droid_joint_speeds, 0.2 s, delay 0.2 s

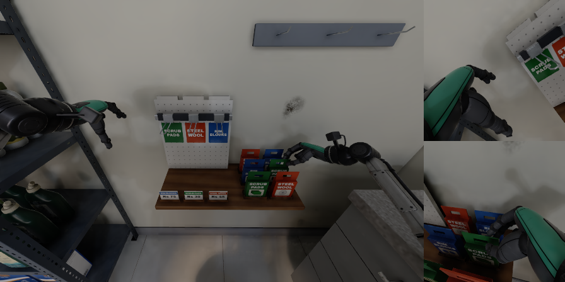R joints 38 42 -6 83 74 -62 13, 630 -307 128, 10 63 -77, 99 -7 7, 12, tips 15 33 124, 24 60 126, 7 60 125, -10 40 66, -21 39 60. L joints 40 55 -5 123 40 -74 30, 574 301 304, 46 0 -89, -89 1 -46, 96, tips 15 9 124, 24 -103 125, 7 -102 125, -10 -40 66, -21 -39 60. Torso joints 198. Base. Head 0 22. Camera 175 0 515, 84 0 -54, 0 -100 0

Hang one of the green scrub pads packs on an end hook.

[0.00, 0.00, 0.00, 0.00, 0.00, 0.00, 0.00, 0.99, 0.000, 0.010, 0.000, 0.000, -0.026, 0.001, 0.000, -0.020, 0.001, 0.000, 0.000, 0.000, 0.000, 0.000, 0.000, 0.00, 0.00, 0.00, 0.00, 0.00, 0.00, 0.00, 0.00, 0.000, 0.000, 0.000, 0.000, 0.000, 0.000, 0.000, 0.000, 0.000, 0.000, 0.000, 0.000, 0.000, 0.000, 0.000, 0.000, 0.000, 0.000, 0.00, 0.00, 0.00]
